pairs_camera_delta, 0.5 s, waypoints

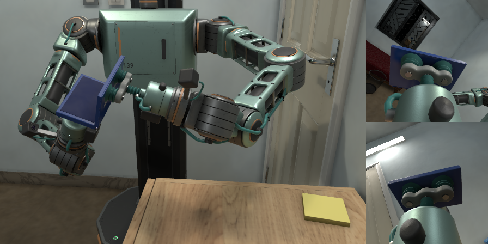R -190 -41 586, 36 -60 -71, -19 70 -69, 0. L -122 -66 544, -95 -30 -6, 19 -71 68, 0. Camera 378, 0 -93 -36

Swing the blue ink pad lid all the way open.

R: position x=+15 y=+36 z=+12 rotation rx=-4.2 ry=-5.3 rz=+10.2 | L: position x=-16 y=+38 z=+26 rotation rx=-11.4 ry=+17.5 rz=-15.1
